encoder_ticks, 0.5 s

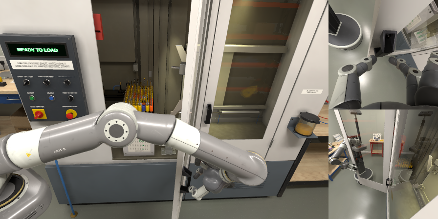R joints 48 66 -18 50 2 118 -119, 523 -440 1073, 14 60 -78, 96 12 26, 32, tips 0 -30 175, 30 123 159, 0 25 177, -30 122 160. Torso joints 911. Base. Camera -2 -603 1717, 74 45 -51, 54 -84 3
2591,2803,1849,2616,2066,3395,699,32,0,-30,175,30,123,159,0,25,177,-30,122,160,911,0,0,2048

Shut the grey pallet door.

2588,2801,1859,2649,2062,3404,694,40,0,-33,175,30,123,158,0,31,178,-30,125,157,911,0,0,2048
